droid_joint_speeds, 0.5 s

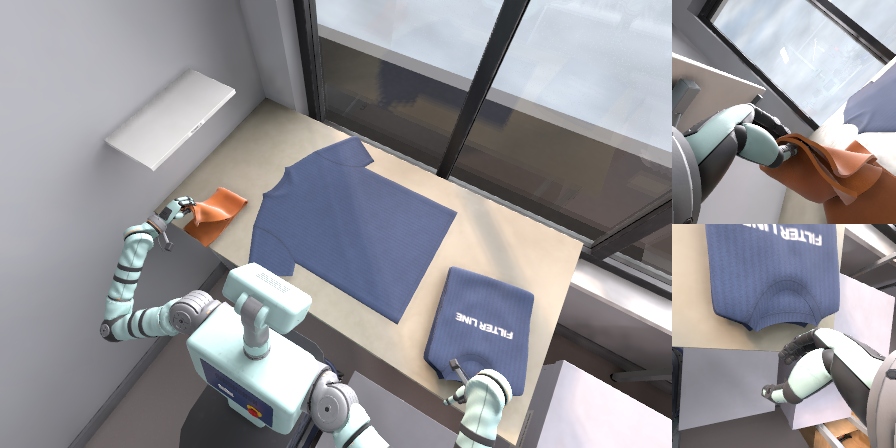R joints -57 80 94 115 158 -141 104, 272 -502 131, -50 34 -80, 55 -59 -59, 43, tips 13 12 104, 18 67 105, 3 67 105. L joints -29 48 73 129 110 -44 -2, 387 504 151, 70 -5 -71, -71 4 -70, 0, tips 14 -34 103, 19 -46 105, 7 -46 104. Torso joints 89. Base. Camera 140 -255 1151, 38 25 -89, 50 -87 -3

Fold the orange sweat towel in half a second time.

[0.00, 0.00, 0.00, 0.00, 0.00, 0.00, 0.00, 0.48, 0.000, 0.000, 0.000, 0.000, 0.000, 0.000, 0.000, 0.000, 0.000, -0.10, 0.70, 0.05, -0.23, -0.54, 0.05, 0.85, 1.00, 0.000, 0.000, 0.000, 0.000, 0.000, 0.000, 0.000, 0.000, 0.000, 0.000, 0.000, 0.000, 0.000]
